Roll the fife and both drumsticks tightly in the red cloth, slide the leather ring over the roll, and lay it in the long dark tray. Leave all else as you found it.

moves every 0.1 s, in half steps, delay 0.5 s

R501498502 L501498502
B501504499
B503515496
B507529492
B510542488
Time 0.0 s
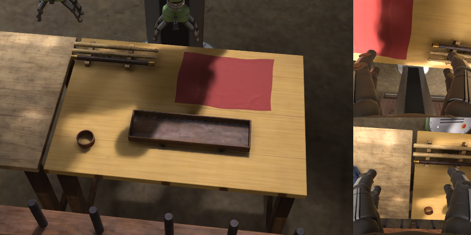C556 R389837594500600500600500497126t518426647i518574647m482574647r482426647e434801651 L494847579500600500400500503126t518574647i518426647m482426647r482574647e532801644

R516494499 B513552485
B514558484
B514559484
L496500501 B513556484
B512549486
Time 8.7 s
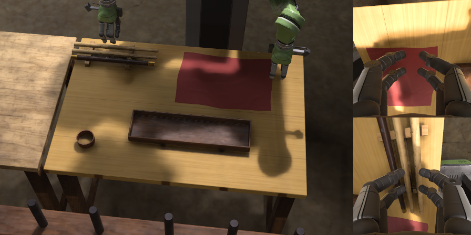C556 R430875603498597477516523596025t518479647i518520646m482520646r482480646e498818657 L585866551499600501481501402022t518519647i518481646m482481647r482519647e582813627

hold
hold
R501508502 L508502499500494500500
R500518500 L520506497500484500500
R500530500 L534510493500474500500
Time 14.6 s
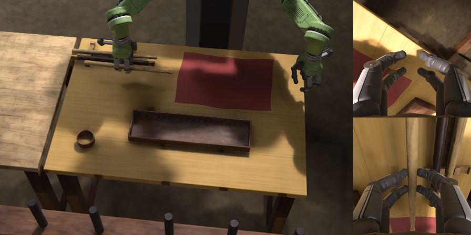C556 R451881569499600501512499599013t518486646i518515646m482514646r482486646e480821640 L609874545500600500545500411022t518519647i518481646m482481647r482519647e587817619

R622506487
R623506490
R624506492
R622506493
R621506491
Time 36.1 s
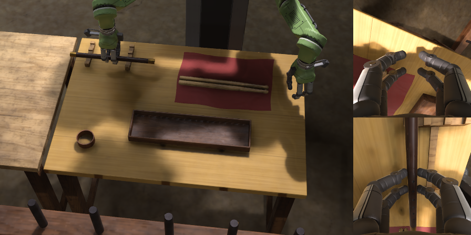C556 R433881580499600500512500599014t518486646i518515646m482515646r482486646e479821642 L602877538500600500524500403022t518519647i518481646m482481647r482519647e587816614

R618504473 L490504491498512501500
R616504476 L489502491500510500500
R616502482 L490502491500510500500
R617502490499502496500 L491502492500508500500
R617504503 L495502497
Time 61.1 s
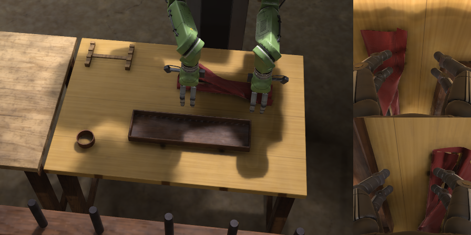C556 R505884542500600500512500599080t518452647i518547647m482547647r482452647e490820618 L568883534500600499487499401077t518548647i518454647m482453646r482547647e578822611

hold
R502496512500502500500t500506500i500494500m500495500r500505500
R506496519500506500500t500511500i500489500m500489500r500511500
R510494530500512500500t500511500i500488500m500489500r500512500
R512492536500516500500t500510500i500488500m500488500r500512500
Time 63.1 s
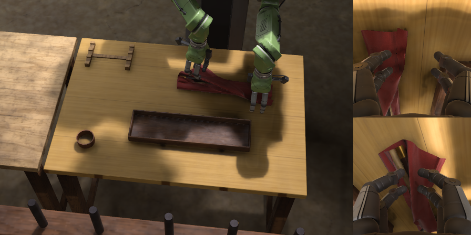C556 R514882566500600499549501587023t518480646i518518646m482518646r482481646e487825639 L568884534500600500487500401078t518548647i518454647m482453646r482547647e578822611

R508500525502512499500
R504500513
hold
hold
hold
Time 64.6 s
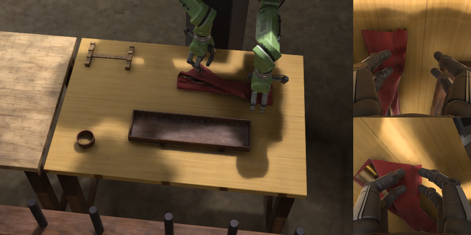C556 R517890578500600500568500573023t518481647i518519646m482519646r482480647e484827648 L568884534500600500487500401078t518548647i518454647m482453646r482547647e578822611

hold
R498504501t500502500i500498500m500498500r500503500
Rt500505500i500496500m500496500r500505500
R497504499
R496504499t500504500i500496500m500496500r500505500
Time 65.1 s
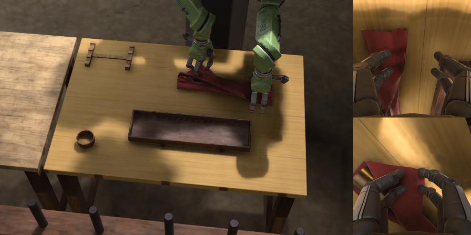C556 R517893578500600499568501573023t519481646i518519646m482519646r482481647e484828648 L568884534500600500487500401078t518548647i518454647m482453646r482547647e578821611

R496504499t500504500i500496500m500496500r500504500
R496504499t500504501r500504501
R494504500t500504501i500496501m500497501r500504501
R494504500t500504501m500497501r500504501
R496504499t500505500i500496500m500496500r500505500
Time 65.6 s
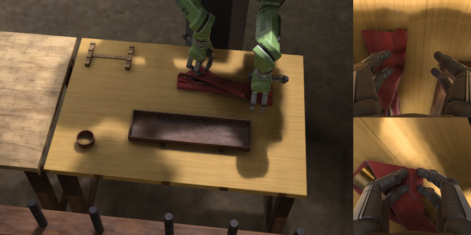C556 R516893577500600499568500573014t519486646i518516646m482515646r482486646e484828648 L568884534500600500487500401078t518548647i518454647m482453646r482547647e578822611

R496506499t500505500i500495500m500495500r500506500
R496506501t500505500i500495500m500495500r500506500
R497504503t500505500i500495500m500495500r500505500
Rt500506499i500499499m500494499r500506499
R497502505t500502499m500492499
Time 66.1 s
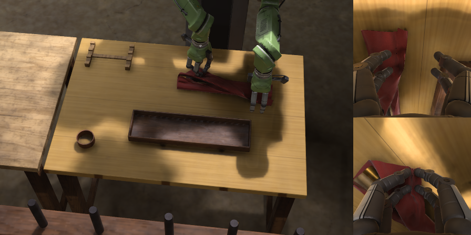C556 R515892576500600499568501573002t518493647i518511647m482511647r482492647e484828647 L568884534500600500487500401078t518548647i518454647m482453646r482547647e578822611

R497492505t500509496i500487495m500488495r500512494
R496480508t500514492i500477490m500479489r500521488
R497468505t500519489i500470485m500472483r500529482
R498466507m500473484
R497472505r500528483
R499480504
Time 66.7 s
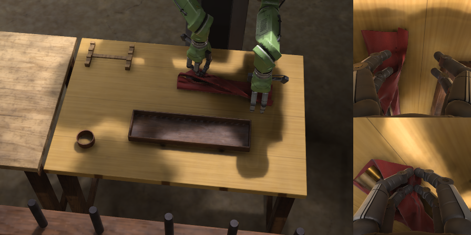C556 R515892576500600500568500573000t519496648i518512647m482509648r482494649e484828647 L568884534500600500487500401078t518548647i518454647m482453646r482547647e578822611

hold
R501496502
hold
hold
R497492499500496500500
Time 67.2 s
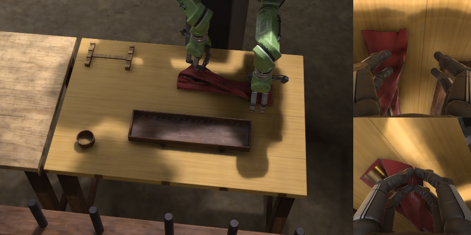C556 R514886577500600500568500573000t519496647i518511648m482509648r482495648e484827648 L568884534500600500487500401078t518548647i518454647m482453646r482547647e578822611

R495484497500490500500
R494474494500486500500
R493466492500482500500
R491466486500478500500
R488468483502476499500
R485474475502474499500
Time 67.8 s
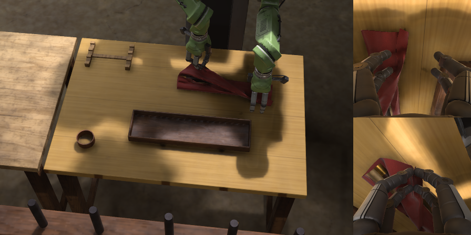C556 R514883577500600500566500575000t519496647i518511648m482509648r482495648e484826648 L568884534500600500487500401078t518548647i518454647m482453646r482547647e578822611

R484478470502474499500
R482484466502474499500
R482490464504474499500
R480498460506476498500
R482504458508478497500
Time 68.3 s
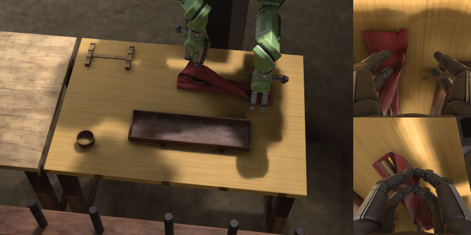C556 R511875573500600501551499586000t519496647i518511648m482509648r482495648e485823644 L568884534500600500487500401078t518548647i518454647m482453646r482547647e578822611

R482508458509482497500
R482514460509484497500
R483520463510484499500
R485524467512486498500
R486526471512490498500
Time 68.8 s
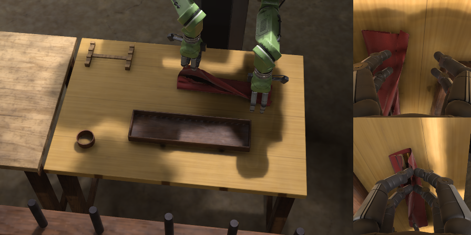C556 R507873563501600505530495595000t519496647i518511648m482508648r482495648e488821633 L568884534500600500487500401078t518548647i518454647m482453646r482547647e578822611

R487526475510492499500
R489526480510494499500m500476486
R492524484508496497500
R494524487506498498500
R495522491506498500500
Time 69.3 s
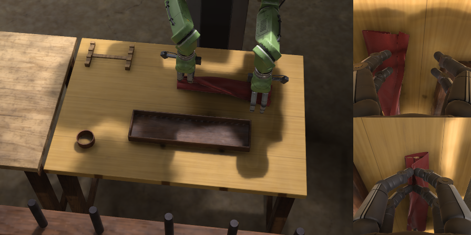C556 R502878553503599516516483597000t519496647i518511648m482506646r482497647e489817618 L568884534500600500487500401078t518548647i518454647m482453646r482547647e578822611

R496520493
R496518495502500499500
R499514496
R499510498502500499500
hold
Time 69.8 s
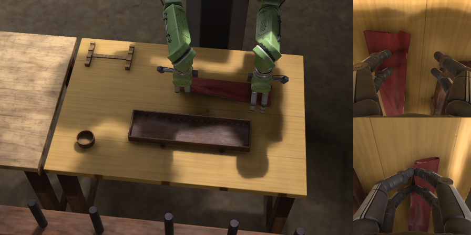C556 R500885548503597524512475596000t519496647i518511648m482507646r482497647e489816610 L568884534500600500487500401078t518548647i518454647m482453646r482547647e578822611

hold
hold
hold
hold
hold
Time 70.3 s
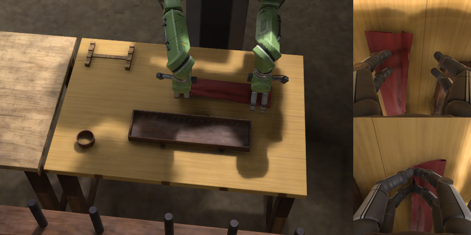C556 R500889547503596528511472595000t519496647i518511648m482507646r482497647e489815605 L568884534500600500487500401078t518548647i518454647m482453646r482547647e578822611

hold
Rt499516491i500474487m500479489r500522487 L485500507
Rt499503496i500488493m500492495r500507494 L468500513
R498498501t499489499i500503498m500508499r500490499 L450500521
R497498499t500485499i500510499m500513500r500484499 L437500525
R499498496t500484500i500513501r500485501 L431502527
R498500494t500491500i500509501r500490501 L430502525
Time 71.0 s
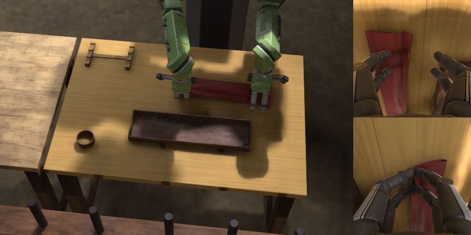C556 R500889547503596528512472595000t519496647i518511648m482507646r482497647e489815605 L567884534500600500487500401078t518548647i518454647m482453646r482547647e578822611

R500500494t500498501 L442504522
R500498494 L454508515
R499498496t500501500 L470512510
R499498496498500501500 L481514506
R501500496492500501500 L491510505
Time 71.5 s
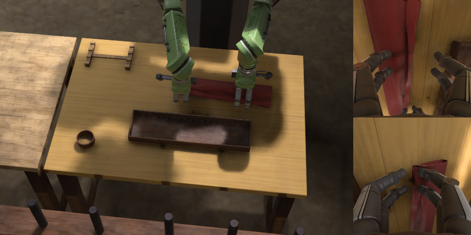C556 R499889546503596528511472595025t518479646i518520646m482519646r482481646e489814604 L551884540500600500487500401078t518548647i518454647m482453646r482547647e574823614

R502502493484500501500 L496506501
R501504491474500504500
R503506489470500504500
R507506483473500503500
R509506478482500502500
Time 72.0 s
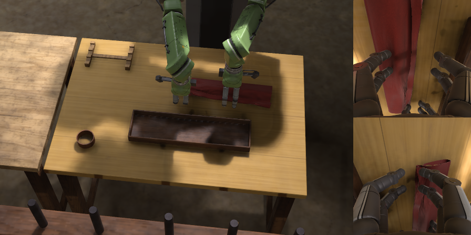C556 R499889544503596527512473596025t518480646i518520646m482520646r482480647e489814603 L543887542500600500488500401078t518548647i518454647m482453646r482547647e573823614

R515504476488500502500e506492498
R520502478490500501500
R527500485
R532502494
R528498497
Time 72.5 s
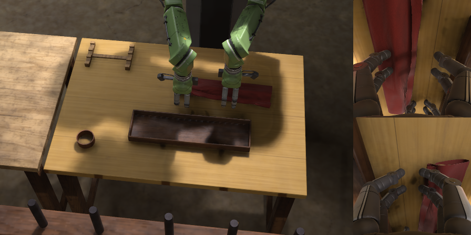C556 R501891539500600505512495599025t518480646i518520646m482520646r482480647e489819612 L543888542500600500487500401079t518548647i518453647m482453646r482547647e572823614

R522496497
R511498501
hold
R501500502 Li500500499
hold
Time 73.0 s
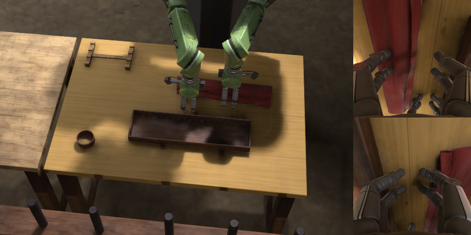C556 R507892535500600500512500599025t518480646i518520646m482520646r482480647e492817610 L543888542500600500487500401079t518548647i518453647m482453646r482547647e572822614

R501498502 L501498502
R501488502 L503492503498500501500
R503480503 L508486504496500499500
R508468504 L518480504492500501500i500500501
R515462506 L532478506488500502500
R530468509 L551482506484500503500
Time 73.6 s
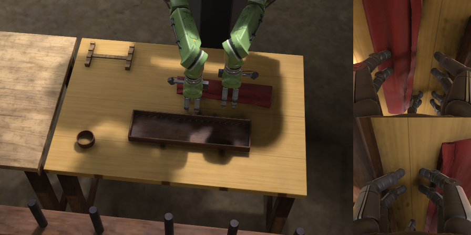C556 R509892535500600500512500599025t518480646i518520646m482520646r482480647e493817609 L543888542500600500487500401079t518548647i518453646m482453646r482547647e572822614

R547482514 L568490507484500501500
R560490516 L578492506484500501500
R567496518 L578492506482500502500
R570498521 L573494505484500501500
R570498521 L567498505485498501500
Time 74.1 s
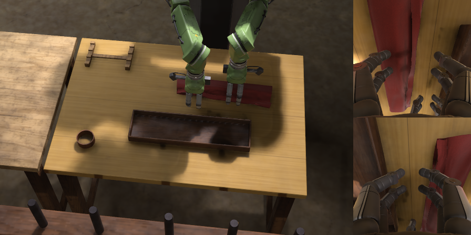C556 R511885535500600500512500599025t518480646i518520646m482520646r482480647e493817610 L548884543499600493487493401079t518548647i518453647m482453646r482547647e575823619

R568498519 L546504504489498499500
R565500518 L525512504494500500500
R551506513 L509514501
R535512505 L504514501
R522518501
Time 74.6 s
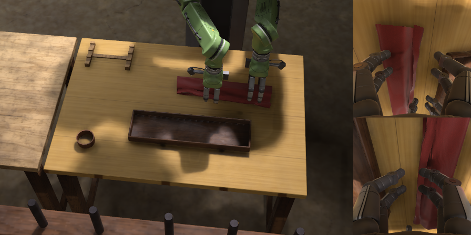C556 R530884540499600500512500599025t518480646i518520646m482520646r482480647e500816611 L569882543496597477488476404079t518548647i518453647m482453646r482547647e582825634

R513518496
R506518494 L499502503m500499500
R501514489 Li500498500
R497512486
R497512486 Li500497500
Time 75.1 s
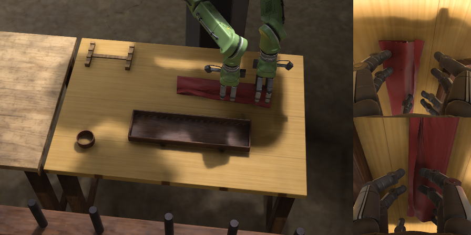C556 R542886542499600500512500599025t518480646i518520646m482520646r482480647e505815609 L573885543496597474488474404077t518548647i518454647m482454646r482547647e582826636

R497508484 Lm500498501
R496506482
R496504480500502500500 Li500497500
R494504481500506500500 Li500497500
R494502481497512499500 Li500497500
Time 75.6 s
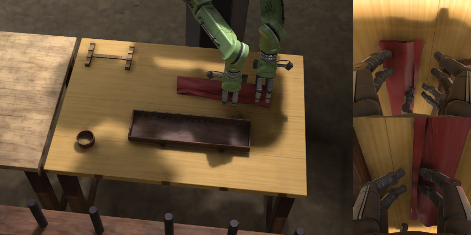C556 R543890539500600500512500599025t518480646i518520646m482520646r482480647e507813606 L573885543496597474488474404077t518548647i518454647m482454646r482547647e582826636

R492500482497516499500 Lm500498500
R493498485500516500500 Li500497500
R492498490500514500500
Li500497500
R497498499
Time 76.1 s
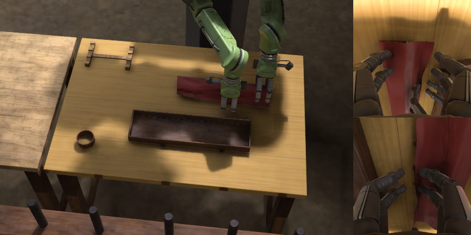C556 R542892534500600500516500599025t518480646i518520646m482520646r482480647e508810601 L573885543496597474488474404078t518548647i518454647m482453647r482547647e582826636

hold
hold
hold
R494482502500502500500t500495500i500505500m500505500r500495500
R489464504t500490500i500510500m500511500r500489500
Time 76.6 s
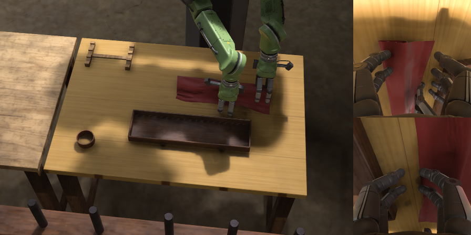C556 R540892531500600500525500597025t518480646i518520646m482520646r482480647e508809598 L573885543496597474488474404079t518548647i518453647m482453647r482547647e582826636

R480444504500500500500t500485500i500515500m500516500r500484500 L499500503
R468434504499496503500t500483500i500518500m500518500r500482500 L499496503
R446442495497490509500t500482500i500519500m500519500r500481500 L497486503
R422462486495482516500t500487500i500514500m500514500r500486500 L492478501i500499500
R400480479491474524500 L471482495i500501500m500501500
